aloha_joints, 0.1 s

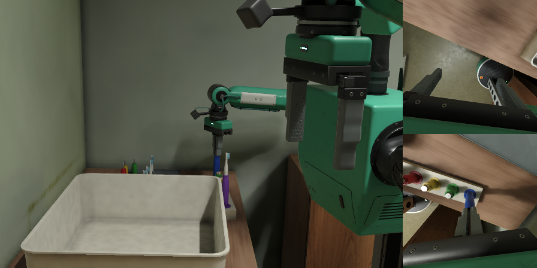R joints 97 124 -93 121 -92 95 -23, 233 -630 152, 0 0 -100, 35 -94 0, 4. L joints 166 67 -134 97 118 -115 25, 432 488 475, 0 0 -100, 0 -100 0, 110. Torso joints 597. Base. Camera 685 968 606, -23 -95 -23, -97 23 2
[2.899, 1.175, -2.340, 1.691, 2.066, -2.013, 0.442, 1.00, 1.690, 2.164, -1.616, 2.120, -1.602, 1.653, -0.404, 0.04, 0.597, 0.000, 0.000, 0.000]

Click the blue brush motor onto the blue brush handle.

[2.899, 1.175, -2.341, 1.692, 2.066, -2.013, 0.443, 1.00, 1.685, 2.167, -1.636, 2.121, -1.613, 1.630, -0.405, 0.00, 0.597, 0.000, 0.000, 0.000]
